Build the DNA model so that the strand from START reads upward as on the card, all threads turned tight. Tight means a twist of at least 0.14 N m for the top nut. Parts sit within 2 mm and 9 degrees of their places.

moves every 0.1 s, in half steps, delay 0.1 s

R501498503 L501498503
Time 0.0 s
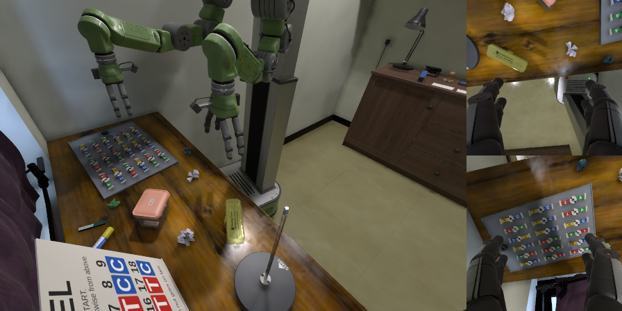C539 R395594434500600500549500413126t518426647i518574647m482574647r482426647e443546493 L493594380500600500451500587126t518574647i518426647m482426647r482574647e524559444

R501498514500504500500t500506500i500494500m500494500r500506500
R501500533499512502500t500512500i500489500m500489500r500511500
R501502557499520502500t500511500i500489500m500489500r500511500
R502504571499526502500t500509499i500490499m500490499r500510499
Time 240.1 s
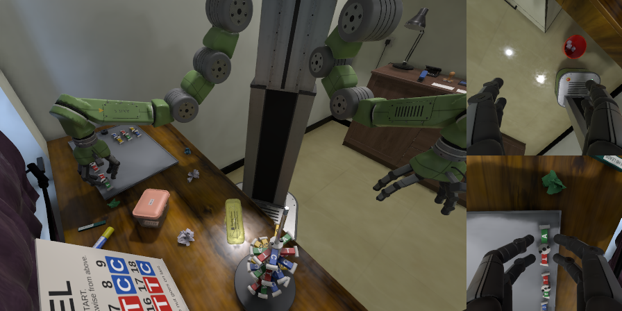C539 R390635379497600504429500429030t518477647i518523646m482522647r482477646e456586419 L617608338500600500404500528126t518574647i518426647m482426647r482574647e595574406

R504498500500504500500
R507500500
R504506500499504502500
R502512501
R502522501500500500500
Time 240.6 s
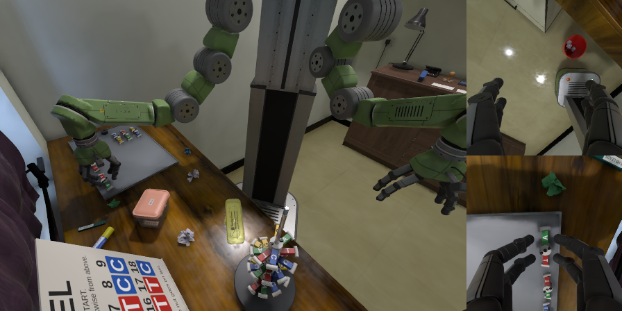C539 R391636379496600504427500431030t518477647i518523646m482522647r482477646e456586419 L617608338500600500404500528126t518574647i518426647m482426647r482574647e595574406

R502526501
R502524501
R502518501
hold
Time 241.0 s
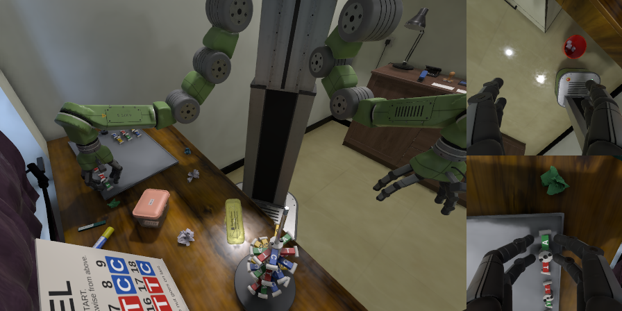C539 R391641379496600504427500431030t518477647i518523646m482522647r482477646e457587420 L617608338500600500404500528126t518574647i518426647m482426647r482574647e595574406

R503502502
hold
hold
hold
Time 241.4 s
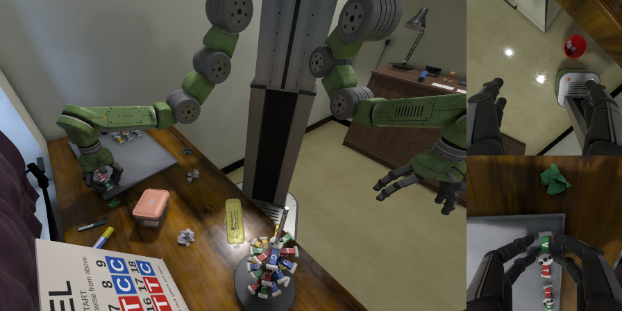C539 R391642379496600504427500431030t518477647i518523646m482522647r482477646e457587420 L617608338500600500404500528126t518574647i518426647m482426647r482574647e595574406

hold
R501500503t500505500i500496500m500495500r500504500
R498500503
Rt500505500i500496500m500495500r500504500
Rt500505500i500496500m500495500r500504500
Rt500505500i500496500m500499500r500499500
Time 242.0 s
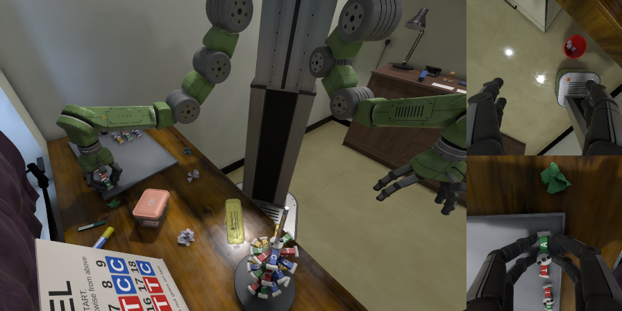C539 R391642379496600504427500431022t518481647i518519646m482519647r482480646e457587420 L617608338500600500404500528126t518574647i518426647m482426647r482574647e595574406

Rt500505500i500496500
Rt500505500i500496500m500500499
R502500501500498500500t500505500i500496500
Rt500504498i500494498m500492497r500507498
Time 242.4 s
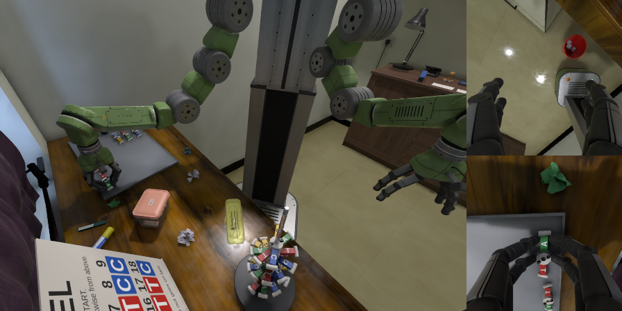C539 R391642379497600504428500431012t518487647i518515647m482518647r482478647e457587420 L617608338500600500404500528126t518574647i518426647m482426647r482574647e595574406

Rt500512493i500481491m500478491r500521492
R501496503t500521488i500470482m500467483r500532484
R501488503t500523487i500468481m500465481r500535482
R502474501t500520490i500473485m500468484r500531485
